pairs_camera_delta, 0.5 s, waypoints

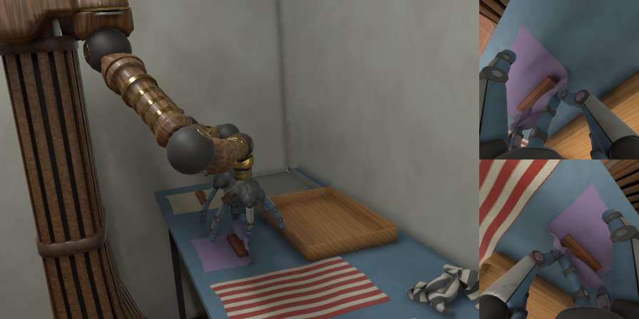R 25 229 1574, 8 96 26, -25 -24 94, 0, tips 0 -8 180, 115 0 177, 0 10 180, -115 0 177. L -17 190 1730, 8 96 26, -25 -23 94, 0, tips 0 9 180, 116 0 177, 0 -9 181, -116 0 177. Base. Camera 725, -8 -96 -26

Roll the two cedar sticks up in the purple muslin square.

R: position x=-30 y=+12 z=-5 rotation rx=-0.1 ry=-0.1 rz=+0.1 thumb thumb_x=+0 thumb_y=+24 thumb_z=-15 index index_x=+1 index_y=+0 index_z=-1 middle middle_x=+0 middle_y=-32 middle_z=-23 ring ring_x=+0 ring_y=+0 ring_z=+0 | L: position x=-31 y=+13 z=-5 rotation rx=+0.1 ry=+0.0 rz=+0.2 thumb thumb_x=+0 thumb_y=-24 thumb_z=-16 index index_x=+0 index_y=+0 index_z=+0 middle middle_x=+0 middle_y=+33 middle_z=-24 ring ring_x=+0 ring_y=+0 ring_z=+0
